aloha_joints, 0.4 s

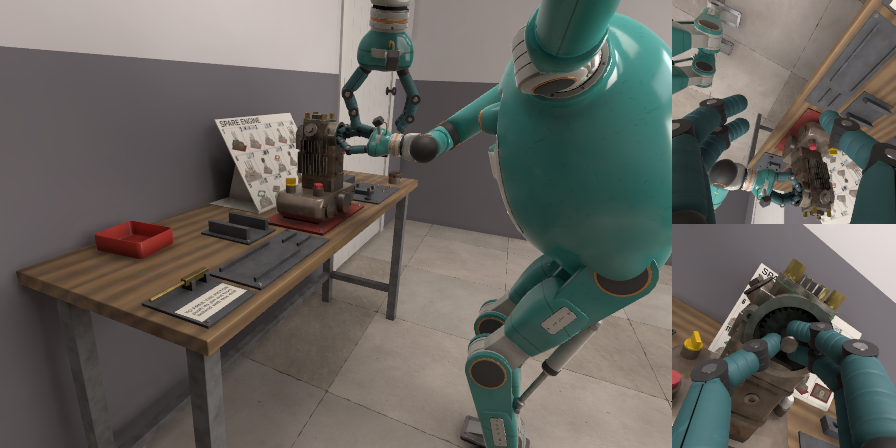R joints 69 31 -73 114 -40 -93 141, 553 -18 917, 100 1 3, -1 -81 59, 3, tips 0 -10 144, 12 11 146, -12 10 146. L joints 94 125 -61 135 123 -72 -121, 327 326 1003, 11 -24 -97, 91 42 0, 63, tips 0 41 145, 12 -39 147, -12 -39 147. Torso joints 416. Base. Camera 82 1025 1063, 39 -86 -33, -90 -43 4
[1.636, 2.181, -1.060, 2.364, 2.148, -1.260, -2.104, 0.50, 0.000, 0.041, 0.145, 0.012, -0.039, 0.147, -0.012, -0.039, 0.147, 1.203, 0.546, -1.282, 1.994, -0.706, -1.626, 2.462, 0.02, 0.000, -0.010, 0.144, 0.012, 0.011, 0.146, -0.012, 0.010, 0.146, 0.416, 0.000, 0.000, 0.000]

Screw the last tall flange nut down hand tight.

[1.636, 2.181, -1.061, 2.365, 2.147, -1.260, -2.105, 0.50, 0.000, 0.041, 0.145, 0.012, -0.040, 0.147, -0.012, -0.039, 0.147, 1.162, 0.528, -1.237, 1.989, -0.735, -1.594, 2.575, 0.00, 0.000, 0.007, 0.136, 0.012, -0.002, 0.140, -0.012, -0.002, 0.140, 0.416, 0.000, 0.000, 0.000]
